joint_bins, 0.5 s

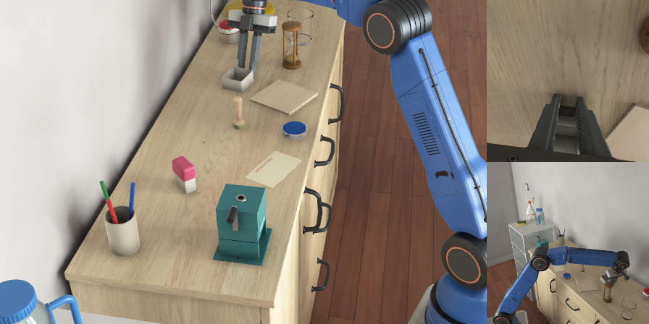R joints 19 28 68 18 92 -114, 1016 -243 16, -3 35 -94, -100 -8 1, 23. Camera 71 1248 954, 45 -68 -58, -85 -52 -4

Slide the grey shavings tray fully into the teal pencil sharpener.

128 128 127 128 128 128 25
